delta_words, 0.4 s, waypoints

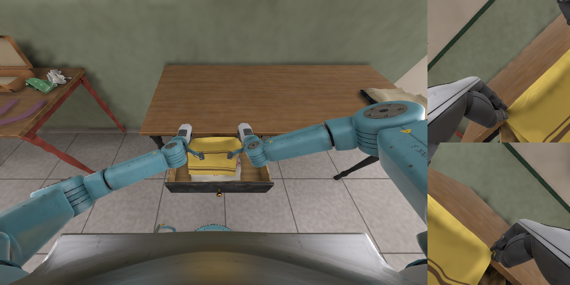R 125 535 410, 0 92 40, -1 -40 92, 0, tips 14 42 123, 22 49 125, 5 42 122. L -113 536 406, 0 92 40, 1 40 -92, 0, tips 15 -37 124, 22 -48 125, 5 -45 122. Base. Head 0 55. Camera 1399, 0 82 57, 100 0 0

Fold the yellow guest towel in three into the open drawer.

R right 4 up 4 away 24 tipaway 2 open 1t506534481i496475486m500493496 L right 4 up 4 away 25 tipaway 3t505464481i496526485m500507496 B500500500
